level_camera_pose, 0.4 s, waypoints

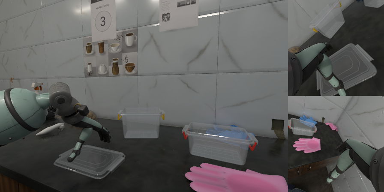R 131 -35 72, 0 100 0, 93 0 38, 96, tips 15 -12 123, 21 106 124, 4 106 125, -13 107 122. L -178 232 443, -3 100 -7, -38 -8 -92, 96, tips 16 36 106, 21 -129 107, 4 -131 108, -13 -131 104. Camera 1117, 0 9 100, 100 1 0
R533491268500600500593500538096t500500500i500500500m500500500r500500500 L455558361497600493462492408096t500500500i500500500m500500500r500500500

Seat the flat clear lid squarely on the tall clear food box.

L456565361497600493461493408096t499500501
